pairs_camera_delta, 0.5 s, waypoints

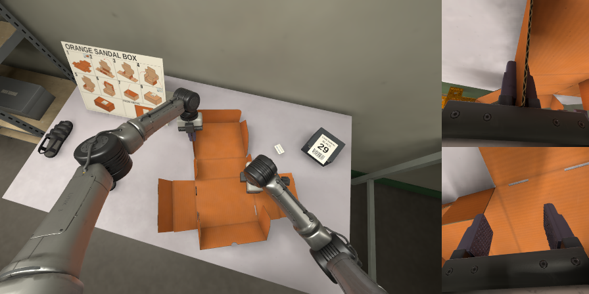R 114 127 709, 0 33 94, 1 94 -33, 72. L -119 -45 795, 2 71 70, 100 -5 2, 3. Base. Head 0 69. Camera 804, 0 -36 -93

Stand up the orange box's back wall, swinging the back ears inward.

R: position x=+0 y=+1 z=+7 rotation rx=-1.5 ry=-0.2 rz=-0.2 grip=-13 | L: position x=+1 y=+2 z=+0 rotation rx=-1.4 ry=+0.8 rz=+1.9 grip=-3 | base forward=+0 left=+0 turn_left=+0.0 | head pan=-0.1 tilt=-0.1
